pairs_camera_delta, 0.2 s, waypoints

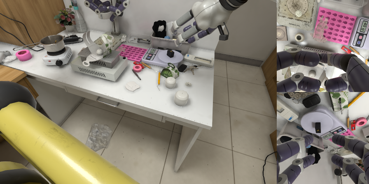R 217 -268 693, -31 13 94, -88 33 -33, 44, tips 29 -35 235, 29 35 235, -29 35 235, -29 -35 235. L -136 -386 746, 5 63 77, 99 10 -14, 0, tips 0 0 235, 29 -18 173, -29 -18 173, -29 18 173. Camera 1258, 0 -70 -71

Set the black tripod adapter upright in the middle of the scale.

done
